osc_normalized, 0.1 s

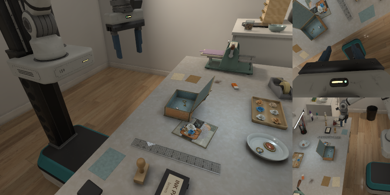R 584 -57 1059, 5 3 -100, -45 -89 -5, 66. Camera 893 -518 1221, -41 74 -53, 89 46 -4

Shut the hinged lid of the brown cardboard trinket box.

[0.116, 0.117, -0.039, 0.018, -0.024, -0.166, -0.01]
